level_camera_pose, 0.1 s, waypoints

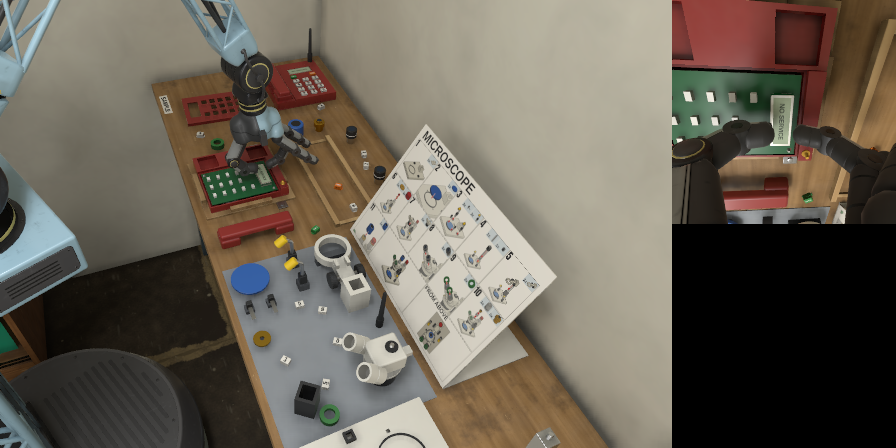R -133 882 1016, 7 100 3, 92 -7 39, 18, tips 0 -22 158, 30 124 157, 0 19 160, -30 121 161. Base. Camera 933, 4 72 69, 100 -5 0
R467720504507600503592493539018t500500500i500500500m500500500r500500500 B500500500

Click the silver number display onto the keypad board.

R467721504501600500592499539007t500505500i500499501m500493500r500504496
